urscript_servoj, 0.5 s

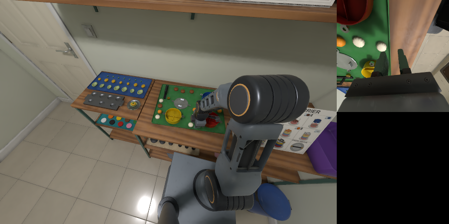R joints -16 21 130 -1 28 91, 388 95 103, 1 0 -100, -96 -27 -1, 26. Torso joints 547. Base. Head 14 55. Camera 10 184 744, 55 14 -82, 25 -97 0
servoj([-0.2839, 0.3710, 2.2718, -0.0093, 0.4927, 1.5856])
rq_move(184)
set_torso([0.547])
set_base([0.000, 0.000, 0.0000])
set_head([0.2528, 0.9679])

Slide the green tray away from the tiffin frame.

servoj([-0.4880, 0.5472, 2.1049, -0.0111, 0.4807, 1.9828])
set_base([0.000, 0.000, 0.0002])
